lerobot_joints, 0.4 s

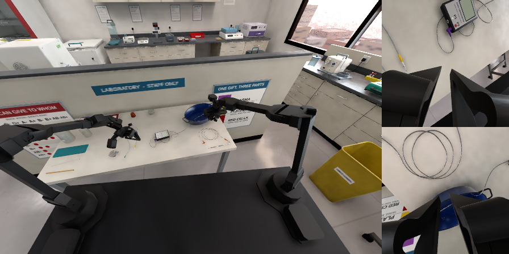R joints 32 21 88 -2 48 21, 509 -195 936, 35 19 -92, -22 97 12, 15. L joints 18 6 118 34 48 148, 396 270 904, 7 -46 -89, -49 -79 37, 14. Camera -126 -7 1509, 70 -6 -71, -9 -100 0
{"right_j1.pos": 32.0, "right_j2.pos": 20.7, "right_j3.pos": 88.3, "right_j4.pos": -1.8, "right_j5.pos": 47.7, "right_j6.pos": 21.3, "right_grip.pos": 23, "left_j1.pos": 18.3, "left_j2.pos": 5.9, "left_j3.pos": 118.1, "left_j4.pos": 33.9, "left_j5.pos": 47.9, "left_j6.pos": 148.2, "left_grip.pos": 22}

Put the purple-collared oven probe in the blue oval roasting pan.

{"done": true}
